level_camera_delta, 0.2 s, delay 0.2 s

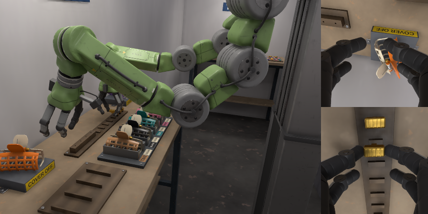R -203 432 1081, 0 100 0, 96 0 -27, 23, tips 18 -20 147, 18 20 147, -18 29 147, -18 -29 147. L -259 314 657, -29 92 25, -25 17 -95, 20, tips 19 18 147, 18 -18 147, -18 -40 147, -18 41 147. Base. Camera 1333, 2 35 94, 100 -4 0

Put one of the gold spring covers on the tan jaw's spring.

R512425468500500499485t500504499i500495498m500500500r500500500 L500500500500500500499t500500500i500500500m500500500r500500500 B500500500
